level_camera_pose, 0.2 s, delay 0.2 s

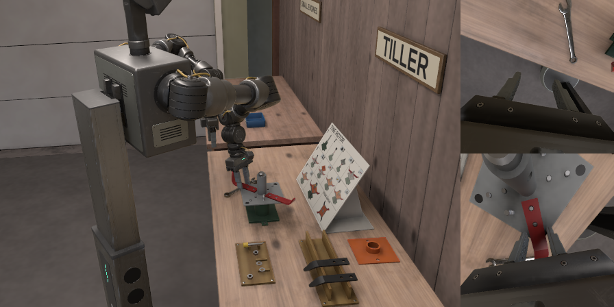R 20 876 1606, 16 98 -14, -65 0 -76, 38. L -111 787 1839, 0 100 0, 22 0 -98, 64. Base. Camera 1808, -2 42 91, 100 4 0
R505719652516598486435500424038 L472697710500600500522500402064 B500500500

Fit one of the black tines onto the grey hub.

R505715651516598486435500424040
